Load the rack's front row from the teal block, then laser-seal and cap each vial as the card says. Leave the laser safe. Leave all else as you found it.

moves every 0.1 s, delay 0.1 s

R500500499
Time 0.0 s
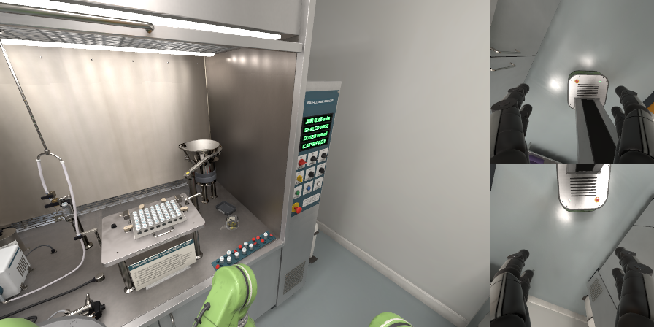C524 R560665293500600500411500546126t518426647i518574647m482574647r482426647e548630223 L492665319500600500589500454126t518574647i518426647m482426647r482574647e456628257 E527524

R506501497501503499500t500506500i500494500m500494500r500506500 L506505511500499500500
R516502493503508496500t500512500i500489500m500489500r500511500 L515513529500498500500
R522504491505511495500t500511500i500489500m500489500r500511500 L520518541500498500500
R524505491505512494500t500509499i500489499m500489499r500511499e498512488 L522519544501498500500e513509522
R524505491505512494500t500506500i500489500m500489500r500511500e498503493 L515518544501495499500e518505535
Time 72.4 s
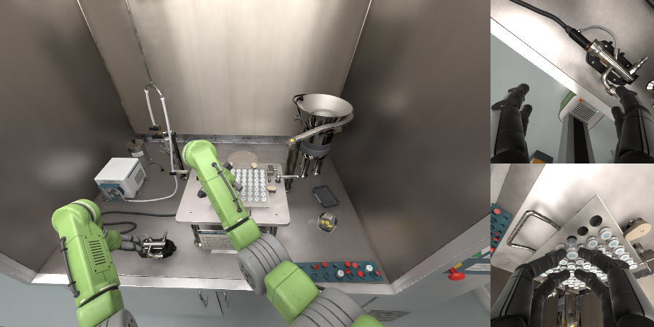C541 R486643373530591530429500570016t518485646i518516647m482510645r482489645e509617297 L390676324500600500582500557126t518574647i518426647m482426647r482574647e434629263 E500541

R502501499
R501502499
R501504499
R501505498
hold
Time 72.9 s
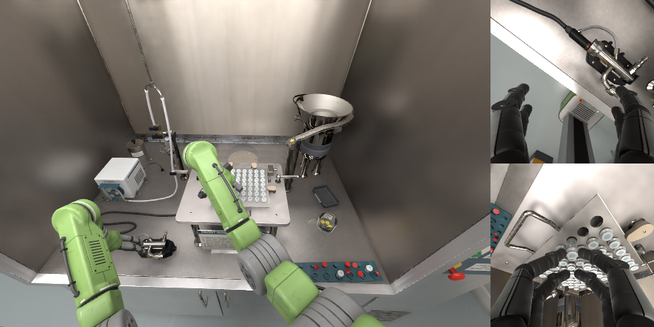C541 R486645373530591530429500570016t518485646i518516647m482510645r482489645e509618296 L390676324500600500582500557126t518574647i518426647m482426647r482574647e434629263 E500541

R501500499
hold
hold
hold
R502505498
R502509498
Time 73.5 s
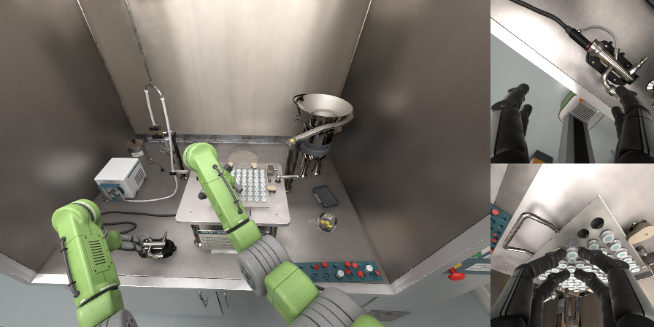C541 R486645374529591530429500570016t518485646i518516647m482510645r482489645e509618296 L390676324500600500582500557126t518574647i518426647m482426647r482574647e434629263 E500541

R501508498
R501504499
hold
hold
hold
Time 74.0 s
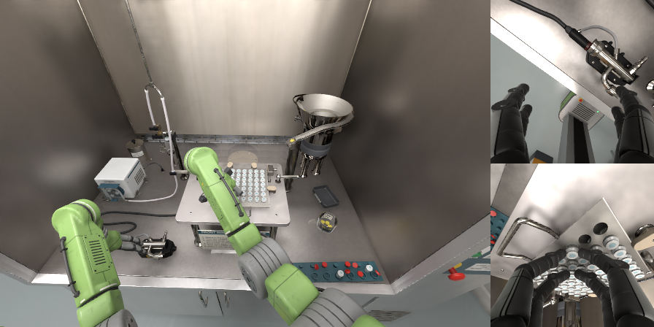C541 R486649373530591530429500570016t518485646i518516646m482510645r482489645e509620296 L390676324500600500582500557126t518574647i518426647m482426647r482574647e434629263 E500541

Rt500502499i500498499
R501500499t500499500i500499500
Ri500501500m500501500r500499500
R501498499t500499500i500502500m500502500r500498500
R501496499t500498500i500503500m500503500r500497500
R503492498t500497500i500504500m500504500r500496500
R515483495t500495500i500505500m500509501r500493501
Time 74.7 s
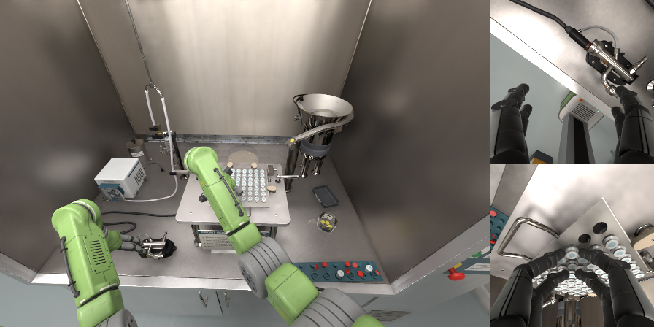C541 R486648373530591530429500570020t518482646i518518646m482512645r482487645e509619296 L390676324500600500582500557126t518574647i518426647m482426647r482574647e434629263 E500541

R530476492m500509501r500493501
R542483488500499500500r500494501
R549492486r500496501
R553497485500499499500m500502500
R553498486500499499500
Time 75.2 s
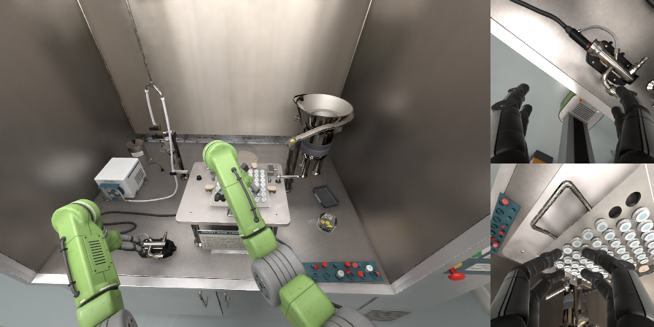C541 R505640368528591531428499569029t518478647i518523646m482521646r482479646e521624290 L390676324501600500582499557126t518574647i518426647m482426647r482574647e434629263 E500541

R552498486499499499500
R552498486
R552500486499499499500r500499500
R552504487
R551510488500499500500
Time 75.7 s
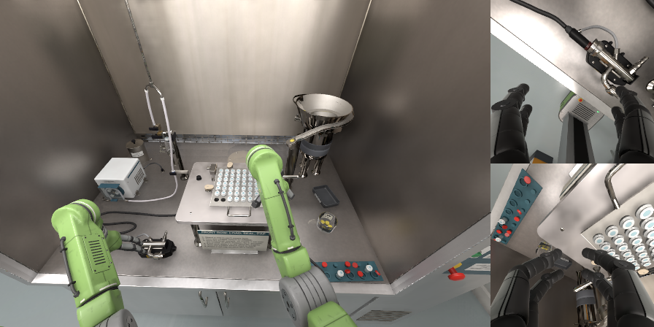C541 R532640361528591531426500567029t518478647i518523646m482522646r482478646e535630281 L390676324501600500582499557126t518574647i518426647m482426647r482574647e434629263 E500541

R549516489500498500500
R544526491
R538534494500498499500
R530541497500498499500
R522546499500498499500
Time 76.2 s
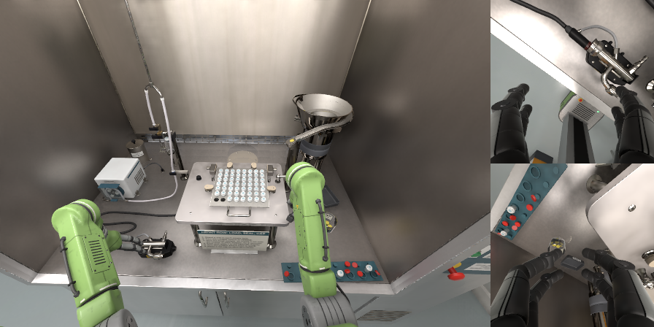C541 R556654357527591533423499564029t518478647i518523646m482522646r482477646e545643273 L390676325500600500582499557126t518574647i518426647m482426647r482574647e433629263 E500541

R514548501500498500500
R509549503500497500500
R506550503
R504549503501498500500
R503545502
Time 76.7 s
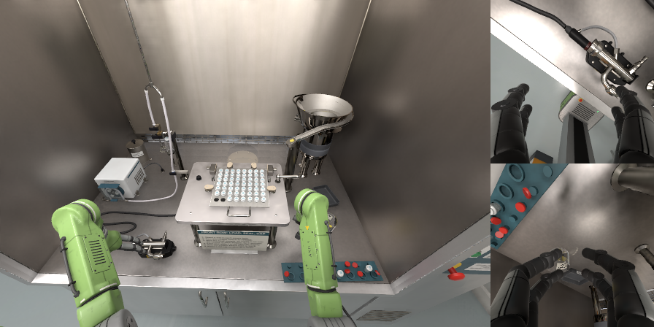C541 R562681358526591533421500561029t518478647i518523646m482522646r482477646e547650265 L390676325500600500582500557126t518574647i518426647m482426647r482574647e433629263 E500541

R502539501501499500500
R501523500
R500509499
hold
hold
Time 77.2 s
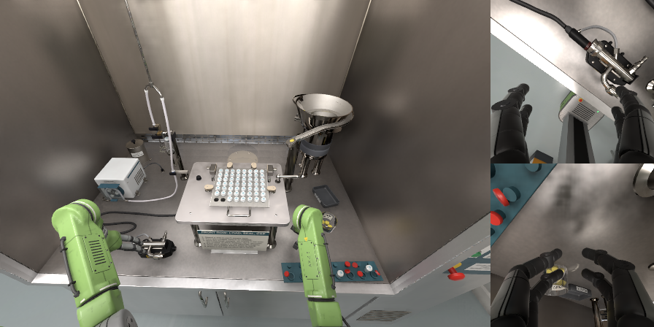C541 R563695359525591534420500560029t518478647i518523646m482522646r482477646e547652262 L390676325500600500582500557126t518574647i518426647m482426647r482574647e433629263 E500541

hold
hold
hold
R500499500
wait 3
R500500499
R500501499
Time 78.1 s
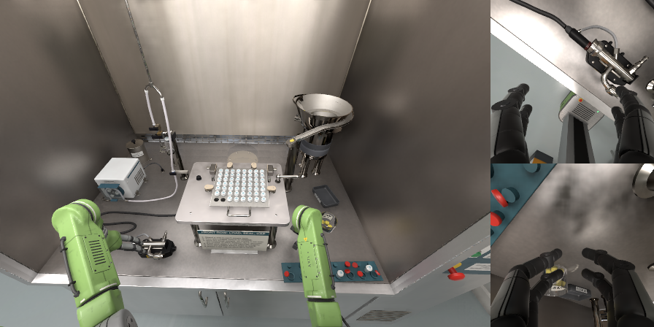C541 R563695359525591534420500560029t518478647i518523646m482522646r482477646e547652262 L390676325500600500582500557126t518574647i518426647m482426647r482574647e434629263 E500541

R501500499
R501498499
R500495499
R501492497
R508485488500501500500
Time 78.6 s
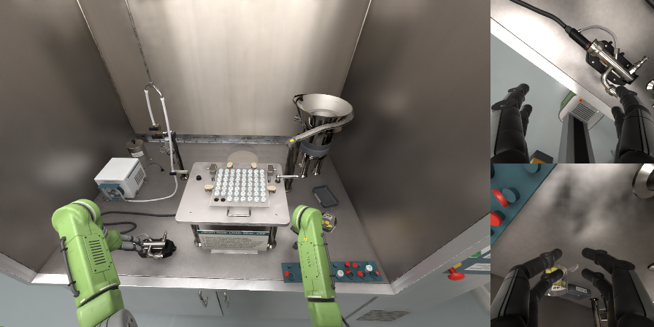C541 R562694359525591534420500560029t518478647i518523646m482522646r482477646e547652262 L390676325500600500582500557126t518574647i518426647m482426647r482574647e433629263 E500541

R515479477500502500500
R522484466500503500500
R528493459500503500500
R531498457499504500500
R532499458499505500500
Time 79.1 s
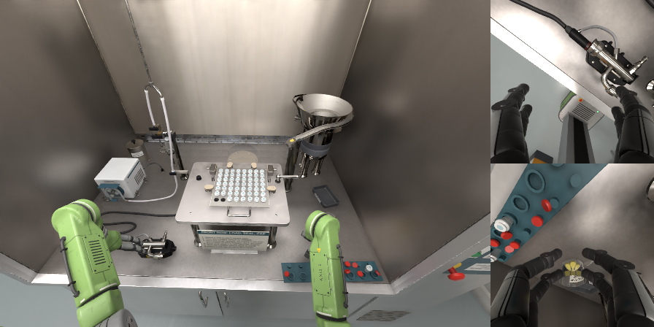C541 R573687344526591533422499563029t518478647i518523646m482522646r482477646e548653248 L390676325500600500582499557126t518574647i518426647m482426647r482574647e433629263 E500541

R533498461500505500500
R533499464500506499500
R527510473499505499500
R518521483499503500500
R509518491
